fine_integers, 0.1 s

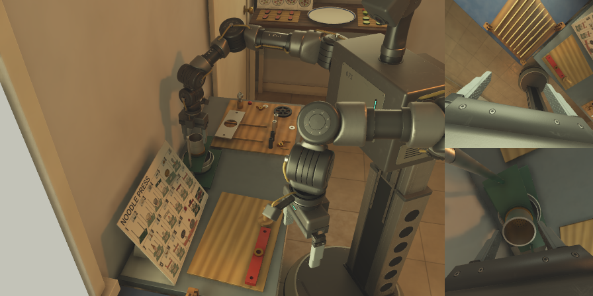R 547 -449 167, 0 0 -100, -78 63 0, 76. L 517 391 471, 0 0 -100, 0 -100 0, 110. Base. Camera 831 888 1168, -22 -76 -61, -95 31 -4
54716,-44861,16687,-13535,28331,-42,7597,51723,39097,47132,-31414,0,12,11000,0,0,0

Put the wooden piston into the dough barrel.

54398,-44288,19751,-13530,28338,-23,7597,51692,39110,47146,-31418,0,6,11000,0,0,1
